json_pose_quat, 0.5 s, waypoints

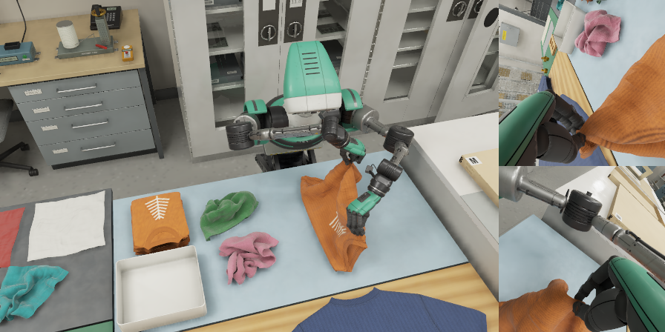R 484 65 1034, 0 1 -100, -6 100 1, 0, tips 14 41 123, 17 54 125, 7 45 63, -10 43 56, -22 42 51. L 724 24 960, 46 3 -89, -6 100 0, 0, tips 10 -49 120, 18 -58 125, 2 -58 126, -12 -51 121, -28 -53 109. Base. Camera 1444 -477 2077, -69 13 -71, 19 98 -1
{"right": {"position": [0.484, 0.065, 1.034], "rotation": [0.001, 0.029, -1.000, -0.005], "gripper": 0.000, "thumb": [0.014, 0.041, 0.123], "index": [0.017, 0.054, 0.125], "middle": [0.007, 0.045, 0.063], "ring": [-0.010, 0.043, 0.056], "little": [-0.022, 0.042, 0.051]}, "left": {"position": [0.724, 0.024, 0.960], "rotation": [0.239, -0.027, 0.971, 0.007], "gripper": 0.000, "thumb": [0.010, -0.049, 0.120], "index": [0.018, -0.058, 0.125], "middle": [0.002, -0.058, 0.126], "ring": [-0.012, -0.051, 0.121], "little": [-0.028, -0.053, 0.109]}, "base": [0.000, 0.000, 0.000]}

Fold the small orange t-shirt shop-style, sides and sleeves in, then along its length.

{"right": {"position": [0.479, 0.103, 1.010], "rotation": [0.001, 0.029, -1.000, -0.006], "thumb": [0.020, 0.075, 0.105], "index": [0.024, 0.020, 0.104], "middle": [0.007, 0.044, 0.064], "ring": [-0.010, 0.042, 0.056], "little": [-0.021, 0.042, 0.051]}, "left": {"position": [0.721, 0.049, 0.946], "rotation": [0.225, -0.027, 0.974, 0.009], "thumb": [0.020, -0.075, 0.105], "index": [0.020, -0.037, 0.117], "middle": [0.005, -0.046, 0.120], "little": [-0.028, -0.054, 0.109]}}
